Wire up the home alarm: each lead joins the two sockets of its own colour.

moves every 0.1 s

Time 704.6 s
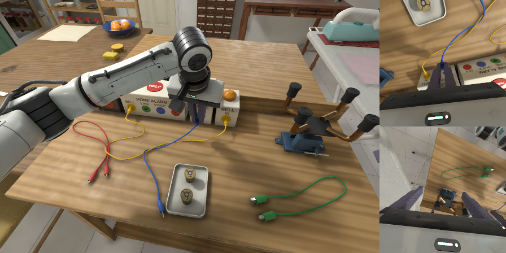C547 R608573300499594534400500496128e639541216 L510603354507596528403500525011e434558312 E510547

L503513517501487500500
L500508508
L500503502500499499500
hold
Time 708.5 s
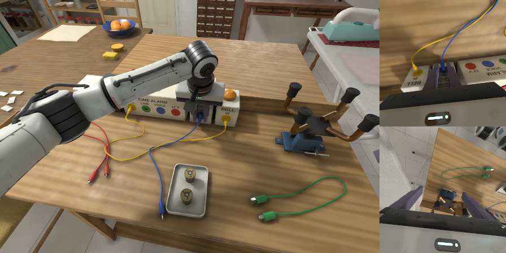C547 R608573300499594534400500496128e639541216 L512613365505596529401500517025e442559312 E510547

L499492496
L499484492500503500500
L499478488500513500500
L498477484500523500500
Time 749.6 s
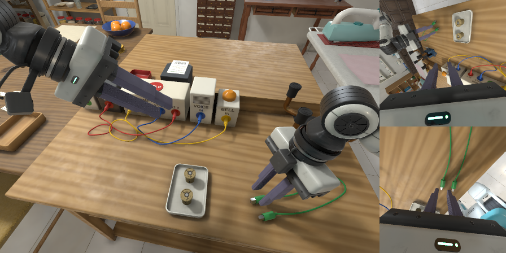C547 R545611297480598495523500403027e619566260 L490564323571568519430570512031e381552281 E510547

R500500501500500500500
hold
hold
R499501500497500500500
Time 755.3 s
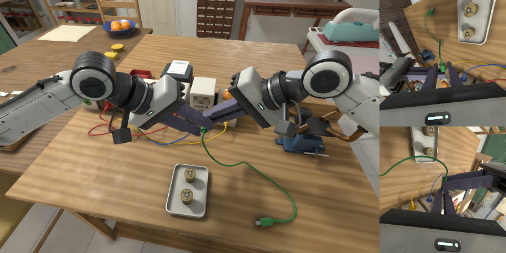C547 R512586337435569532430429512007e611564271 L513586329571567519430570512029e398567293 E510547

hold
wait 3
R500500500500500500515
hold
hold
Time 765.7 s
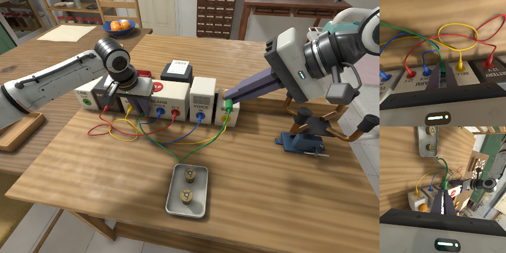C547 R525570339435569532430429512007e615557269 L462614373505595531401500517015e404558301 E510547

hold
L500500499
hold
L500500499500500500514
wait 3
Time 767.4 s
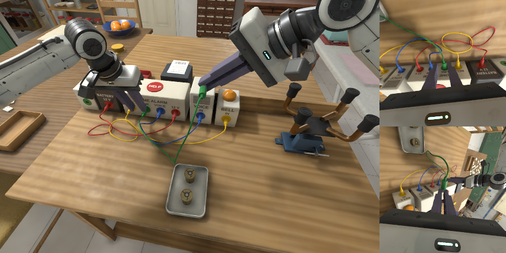C547 R507563345435570531430430512007e602552281 L460599364516594529402512517029e394553295 E510547

R448495511 L488461473496500483500
R448504509 L487462472496501483500
R448512505e465498514 L486461473497501484500
R449517503 L486460473496500484500
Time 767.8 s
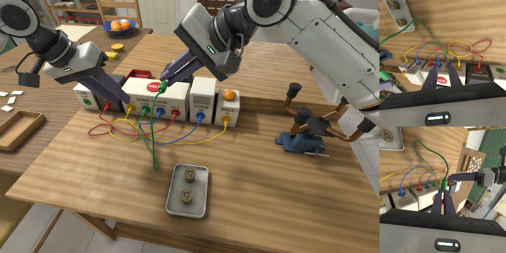C547 R487563348436570532430430512007e585549290 L455584353537589526407533516029e380548282 E510547

R451520502 L486460473496500483500
R454521501 L488461473497501483500
R465516500 L497468475496501481500
R478510500 L506478479496500480500
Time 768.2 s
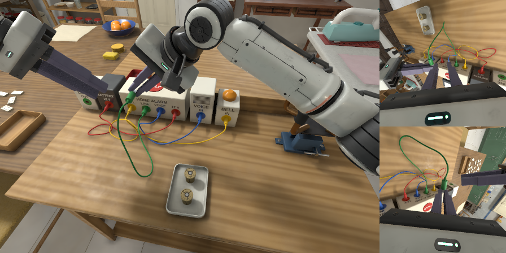C547 R465572349436569532430430512007e570551293 L450566340561576521421560514029e371542267 E510547

R490506501 L511492489497500485500
L511503498498500492500
L508506502
hold
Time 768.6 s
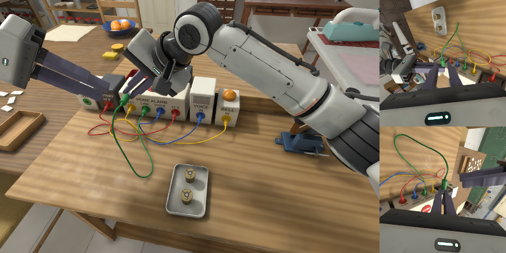C547 R462573349436569532430429512007e568552293 L454565337572567519430571512029e369540262 E510547

hold
hold
L504505501
L510510503
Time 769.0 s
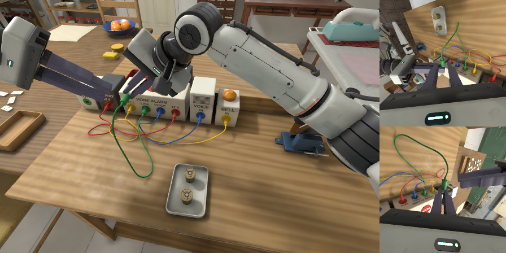C547 R462573349435569532430429512007e568552293 L455566338571567519430571512029e369541263 E510547

L516515504
L518517505
L515515504
L511510503
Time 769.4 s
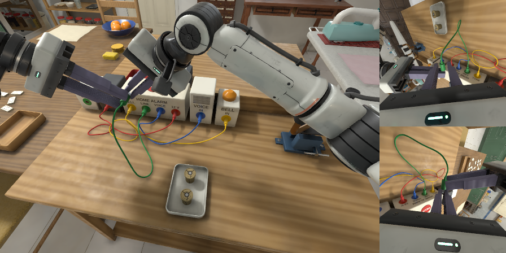C547 R462573349436569532430429512007e568552293 L462573340572567519430571512029e371544267 E510547

L506505501
hold
hold
L499500500500500500471
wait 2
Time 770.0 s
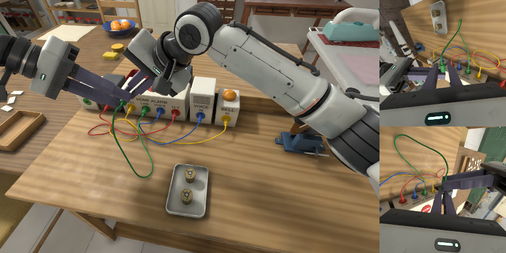C547 R462573349435569532430429512007e568552293 L463573340572567519430571512029e372545268 E510547

hold
hold
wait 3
R500500499500500500515
hold
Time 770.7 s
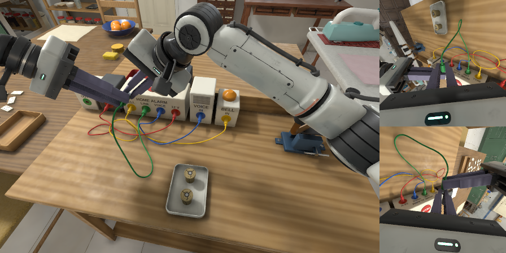C547 R462573349435569533430429512007e568552293 L463573340572567519430571512015e372545268 E510547

hold
hold
hold
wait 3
R506494499 L493504503501500503500
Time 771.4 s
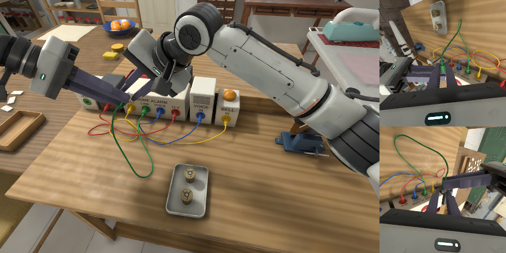C547 R462573349435569532430429512022e568552293 L463573340572567519430571512015e372545268 E510547

R514487497 L483509507501500506500
R528481495500499497500 L470516513502500509500
R540481493499499494500e527483498 L460523518502500513500
R548488488499499492500 L454526519502500516500
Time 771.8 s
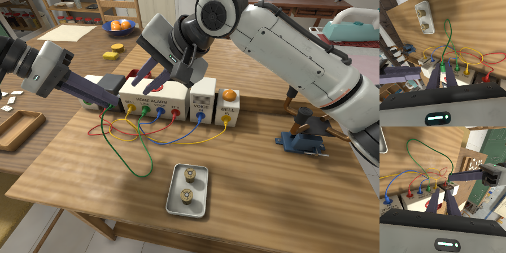C547 R474566347438572532427432512022e576548292 L451580345562576521422561513015e372545268 E510547

R551498484500499491500 L453525520503500517500
R553503481500498491500 L452525521503500516500
R553504480499498491500 L452525521503500516500e502498505
R553505481499498491500 L452525521503500517500e502500504
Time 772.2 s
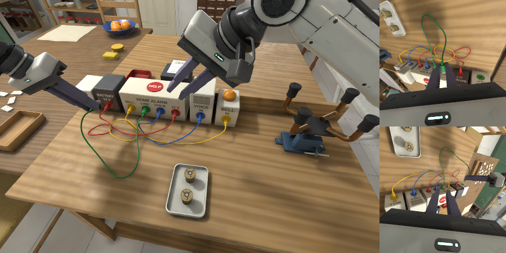C547 R497566339447579531419442510022e592546287 L430592354543587523410540516015e373546270 E510547

R553505481500498491500 L451524521503499517500e503503505
R554505480500498491500 L452526521503499516500
R554504480499499491500 L455527523503500516500
R553505481499499491500 L464529527503500516500
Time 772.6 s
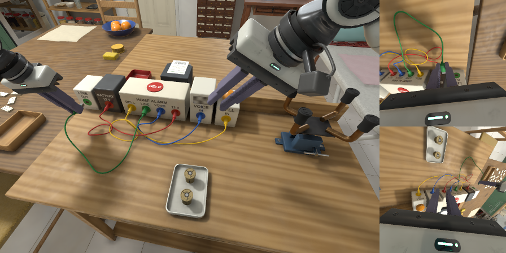C547 R520568331457585531412453508022e608545279 L409603364521594527403516517015e375548273 E510547

R553505481500498491500e532494473 L475530529503500514500
R554504481500498491500 L487524525503500510500
R553503481500498491500 L497515518502499506500
R553504480500498491500 L501507509
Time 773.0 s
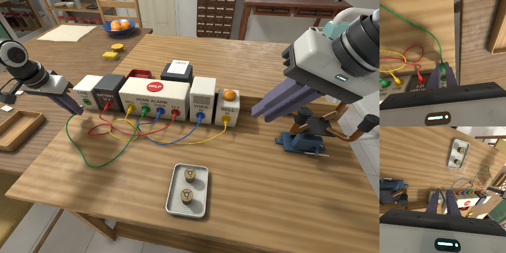C547 R544569323468589531407465505022e622543266 L401613374506595530401501517015e380552281 E510547

R553504481500498491500 L502502503501500501500
R553504481500498491500 L501500500
R553503481501498491500
R553503481501498491500
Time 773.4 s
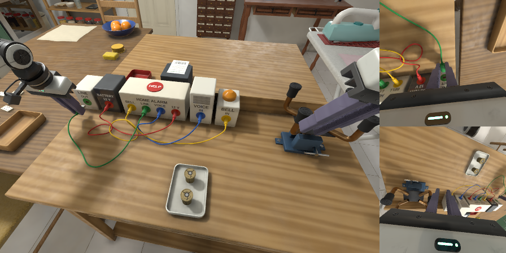C547 R564571315477592531403475502022e632542249 L402614375505595531401500517015e381553281 E510547

R553503481501498491500
R553503482501498491500
R553503482501499491500
R552503482501499491500
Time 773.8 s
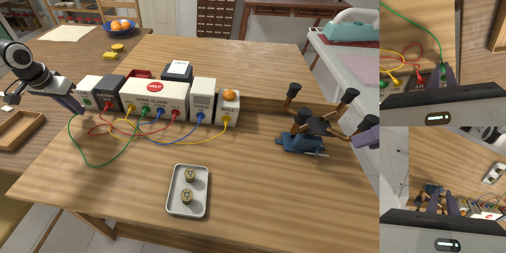C547 R591572306490594533401490499022e638540229 L402614375505595531401500517015e380553281 E510547

R549503483501498492500
R537502487500498494500
R524501491500499496500
R512500496500500497500
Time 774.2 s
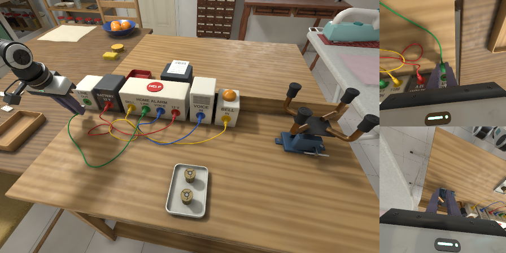C547 R607573301497594534400499496022e639537215 L402614375505595531401500517015e380553281 E510547

hold
hold
L501500506
L502500512
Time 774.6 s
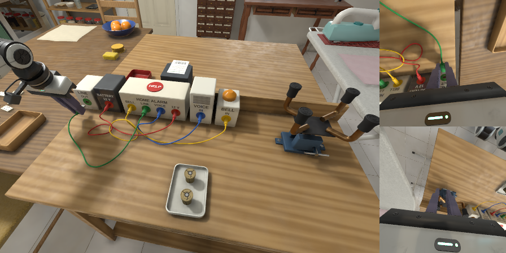C547 R608573300499594534400500496022e639537214 L402614376505595531401500517015e381553282 E510547

L503500514
L502500514
L502500512
L502500509
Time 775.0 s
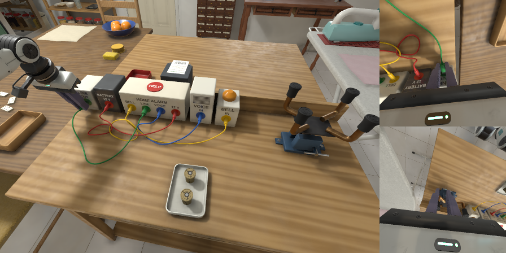C547 R608573300499594534400500496022e639537214 L403614381505595530401500517015e386554287 E510547

L501501507
hold
hold
L501501508
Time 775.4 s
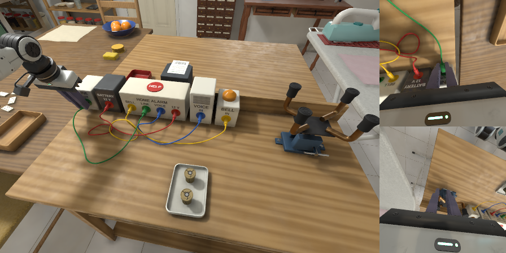C547 R608573300499594534400500496022e639537215 L403614382505595530401500517015e387554288 E510547

L502501512
L502501513
L502501512
hold
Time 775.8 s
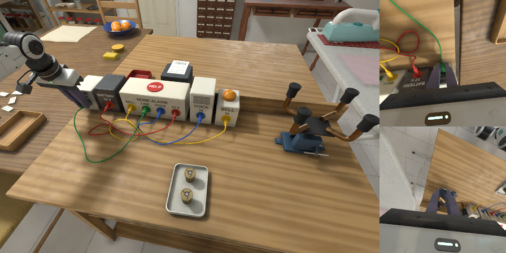C547 R608573301499594534400500496022e639537215 L403614384505596528401500517016e389554291 E510547

hold
hold
L501501507
L501501504
L501501502
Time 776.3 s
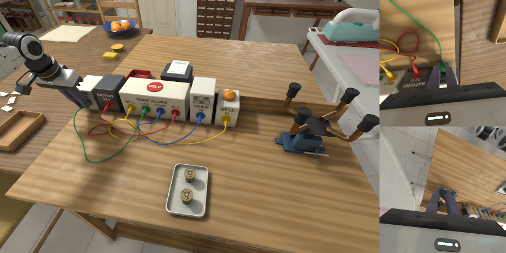C547 R608573300499594534400500496022e639537215 L403614383505596529401500517015e388554290 E510547

L500501499
hold
hold
L501501499500500500514
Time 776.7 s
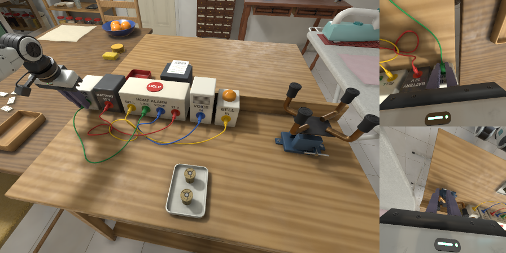C547 R608573300499594534400500496022e639537214 L403614383505595531401500517015e387554288 E510547

hold
hold
hold
L499499500
hold
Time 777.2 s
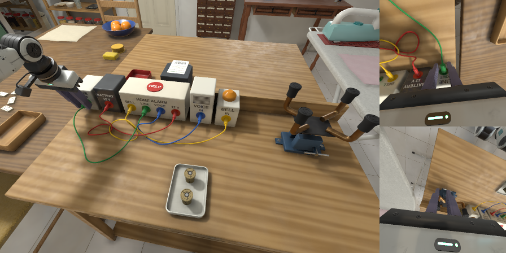C547 R608573300499594534400500496022e639537214 L403614383505595530401500517029e387554288 E510547

hold
L500500500
hold
L500499500
L499494497
L499487493500500500504
L498477486
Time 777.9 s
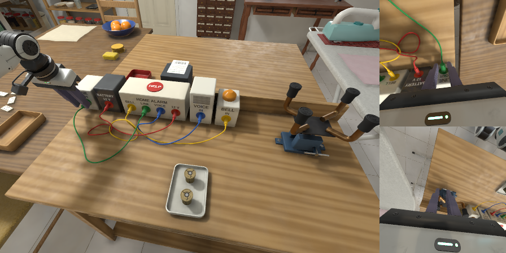C547 R608573300499594534400500496022e639537214 L403612382505595530401499517029e385553287 E510547

L497469479501500499510e482485483
L495467472
L494468467500500499505
L494469466501500499500
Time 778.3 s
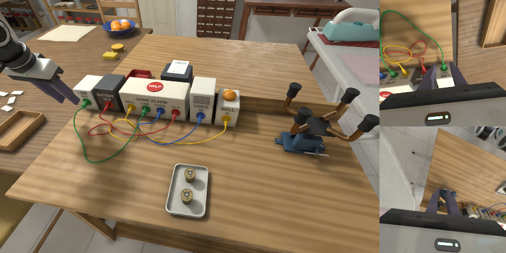C547 R608573300499594534400500496022e639537214 L401597370505595532401500517044e377547277 E510547

L494470465501500500504
L494471466
L494474468500501499500
L496481477
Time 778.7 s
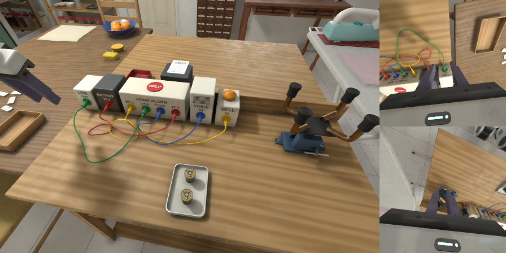C547 R608573300499594534400500496022e639537214 L398584355505594534401500517048e370540264 E510547

L498488485
L499494493
hold
hold
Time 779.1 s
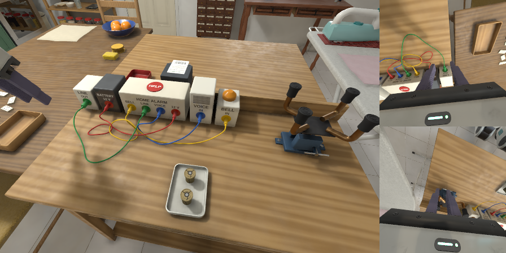C547 R608573300499594534400500496022e639537214 L398581351506594534402500517048e369538260 E510547

hold
hold
hold
hold
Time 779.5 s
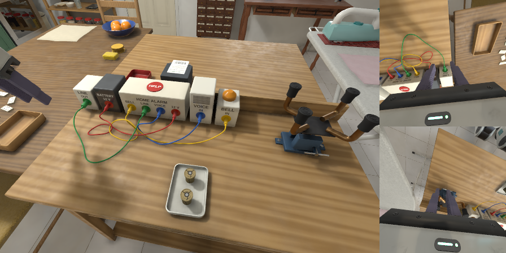C547 R608573300499594534400500496022e639537214 L398581351506594533402500517048e369538260 E510547

hold
hold
hold
hold
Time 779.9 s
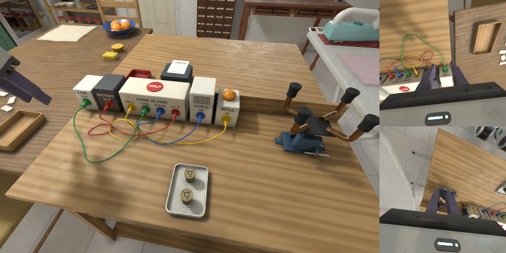C547 R608573300499594534400500496022e639537214 L398581351506594533402500517048e369538260 E510547

done
